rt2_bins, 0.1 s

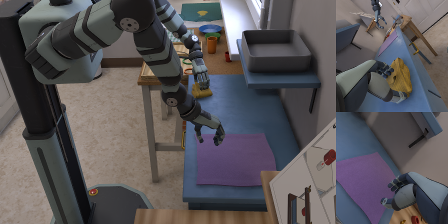R 480 -201 895, 1 -1 -100, 100 5 1, 30, tips 12 18 104, 18 61 105, 3 61 106, -11 61 102. L 480 293 803, 5 -19 -98, -31 93 -19, 60, tips 12 -3 104, 18 -75 105, 3 -76 105, -11 -76 102. Base. Camera 408 -991 1537, -5 83 -56, 100 2 -6

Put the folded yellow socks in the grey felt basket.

0 128 128 128 128 128 128 160 128 128 128 128 128 128 128 128 128 128 128 128 128 127 127 128 128 128 70 128 127 128 128 128 128 128 128 128 128 128 128 128 128 128
